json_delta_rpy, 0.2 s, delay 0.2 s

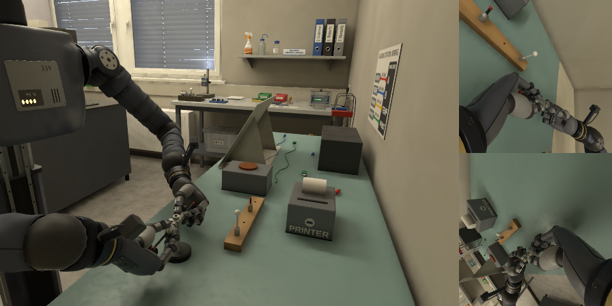R 534 -45 930, -18 98 0, 41 7 -91, 4, tips 14 38 124, 24 56 126, 6 57 125, -10 40 62, -21 40 56. L 523 21 929, 24 -97 0, -82 -21 53, 4, tips 15 -37 124, 24 -55 126, 6 -57 125, -10 -43 56, -22 -42 50. Camera 853 -439 1244, -41 86 -29, 90 44 2

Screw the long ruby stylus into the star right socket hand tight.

{"right": {"position": {"x": 0.2, "y": 0.0, "z": -0.6}, "rotation": {"roll": -4.6, "pitch": 24.3, "yaw": -1.3}, "grip": 0.00, "thumb": {"thumb_x": 1.0, "thumb_y": 2.0, "thumb_z": -0.9}, "index": {"index_x": -0.6, "index_y": -1.7, "index_z": -1.3}, "middle": {"middle_x": -0.7, "middle_y": -1.9, "middle_z": -0.5}, "ring": {"ring_x": 0.1, "ring_y": 0.8, "ring_z": -1.6}, "little": {"little_x": -0.3, "little_y": 0.7, "little_z": -1.1}}, "left": {"grip": 0.00}}
